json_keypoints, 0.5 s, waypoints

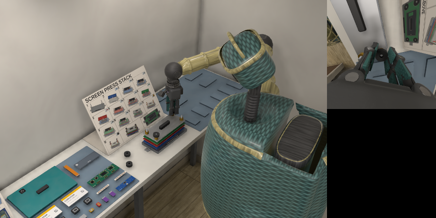R 552 -324 104, 0 0 -100, 78 -62 0, 28. Base. Camera -268 1083 1306, 43 -68 -59, -85 -53 1
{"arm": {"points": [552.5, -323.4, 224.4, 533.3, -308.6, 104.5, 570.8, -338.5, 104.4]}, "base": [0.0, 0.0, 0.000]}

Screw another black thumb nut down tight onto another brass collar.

{"arm": {"points": [552.8, -323.5, 224.9, 554.0, -304.9, 104.9, 549.5, -341.9, 104.9]}}
